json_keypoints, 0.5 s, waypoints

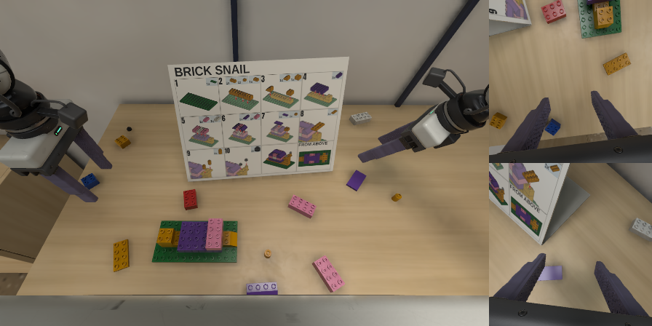R 497 -342 95, 32 27 -91, 62 -78 -1, 85. L 379 320 129, 0 0 -100, -100 0 0, 71. Base. Head 0 54. Camera 143 0 523, 58 0 -81, 0 -100 0
{"right": {"points": [458.9, -374.6, 204.2, 464.2, -301.3, 95.6, 529.9, -383.6, 94.4]}, "left": {"points": [379.3, 319.5, 248.7, 333.8, 319.9, 128.7, 425.1, 319.7, 128.8]}, "base": [0.0, 0.0, 0.000], "head": [0.000, 0.949]}

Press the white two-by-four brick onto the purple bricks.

{"right": {"points": [619.2, -427.8, 158.8, 668.7, -357.1, 60.1, 700.0, -457.7, 60.0]}, "left": {"points": [379.9, 319.6, 248.6, 334.1, 319.9, 128.6, 425.5, 319.8, 128.6]}, "base": [-0.1, 0.0, 0.000]}
